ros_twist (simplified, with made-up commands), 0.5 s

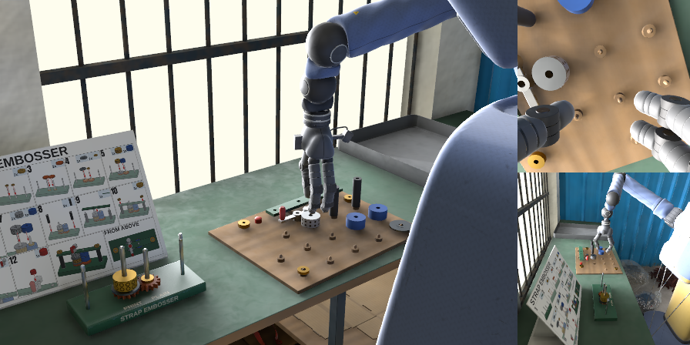R 626 -204 947, 0 1 -100, -88 47 0, 53, tips 0 -39 177, 15 37 178, -15 37 178. Camera -291 751 1581, 70 -60 -40, -65 -76 0

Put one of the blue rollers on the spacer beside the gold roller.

twist: {linear: {x: -0.040, y: -0.227, z: -0.055}, angular: {x: 0.00, y: 0.01, z: -0.19}}
gripper: {position: 0.054}
thumb: {thumb_x: 0.000, thumb_y: 0.000, thumb_z: 0.000}
index: {index_x: 0.000, index_y: 0.000, index_z: 0.000}
middle: {middle_x: 0.000, middle_y: 0.000, middle_z: 0.000}
